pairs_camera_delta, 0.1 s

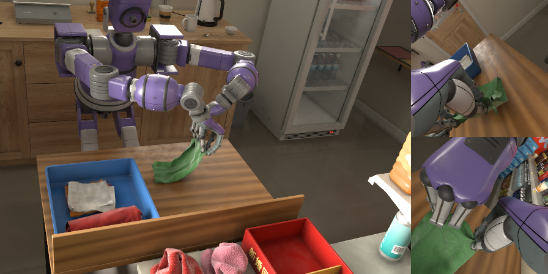R 4 41 1469, -22 89 41, 89 1 45, 0, tips 15 36 126, 22 51 126, 4 51 127, -13 47 121. L -26 -6 1535, -21 90 39, 89 1 45, 0, tips 13 -36 125, 20 -49 125, 4 -50 126, -12 -47 122. Base. Camera 927, 16 -84 -52

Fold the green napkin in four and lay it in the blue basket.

R: position x=-11 y=-15 z=-16 rotation rx=+0.0 ry=-0.4 rz=-0.3 thumb thumb_x=+2 thumb_y=+22 thumb_z=-8 index index_x=-1 index_y=-9 index_z=-4 middle middle_x=+0 middle_y=-7 middle_z=-4 ring ring_x=+0 ring_y=+0 ring_z=+0 | L: position x=-11 y=-14 z=-16 rotation rx=+0.0 ry=+0.0 rz=+0.1 thumb thumb_x=+4 thumb_y=-19 thumb_z=-6 index index_x=-1 index_y=+11 index_z=-4 middle middle_x=+1 middle_y=+5 middle_z=-3 ring ring_x=+0 ring_y=+0 ring_z=+0 | base forward=+0 left=+0 turn_left=+0.0
